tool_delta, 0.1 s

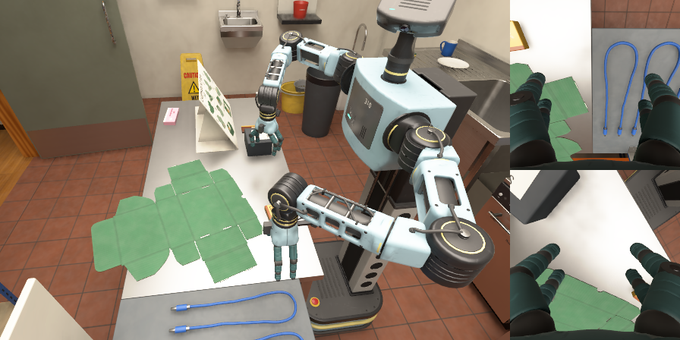R 59 704 942, 0 100 2, 85 1 -53, 81, tips 19 -48 131, 19 49 131, -19 49 131, -19 -49 131. L 81 668 434, 0 100 0, 13 0 -99, 112, tips 19 66 131, 19 -66 131, -19 -66 131, -19 66 131. Base. Camera 834, 2 66 75, 100 -2 0

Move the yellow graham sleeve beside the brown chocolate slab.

R424566505499498466501t500499500i500501500m500500500r500500500 L500500500500500500500i500500500m500500500 B500500500
